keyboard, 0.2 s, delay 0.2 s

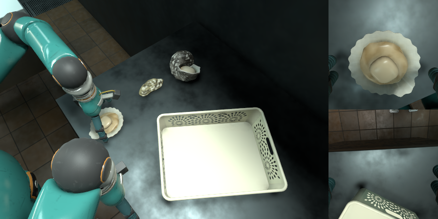R -109 519 73, 0 100 0, -62 0 79, 126, tips 0 -75 146, 12 74 147, -12 74 147. L -191 618 308, 9 100 1, 12 0 -99, 124, tips 0 71 146, 12 -70 147, -12 -70 147. Camera 1563, 0 88 48, 100 0 0

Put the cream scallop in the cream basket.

L> f6 x6 thumb 0 0 -2 index 0 2 -2 middle 0 1 -2
